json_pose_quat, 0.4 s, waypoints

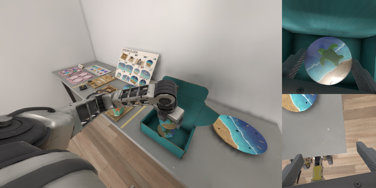R 343 -300 267, 17 0 -98, 0 -100 0, 104. L 423 96 94, 37 -9 -93, -24 -97 0, 88. Base. Camera 113 48 451, 67 44 -59, 55 -83 0
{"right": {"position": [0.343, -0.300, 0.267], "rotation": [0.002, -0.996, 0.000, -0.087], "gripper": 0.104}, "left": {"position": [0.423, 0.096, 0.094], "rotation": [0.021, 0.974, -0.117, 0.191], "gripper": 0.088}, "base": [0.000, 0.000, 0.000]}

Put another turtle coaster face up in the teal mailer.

{"left": {"position": [0.423, 0.097, 0.042], "rotation": [0.023, 0.976, -0.112, 0.188], "gripper": 0.070}}
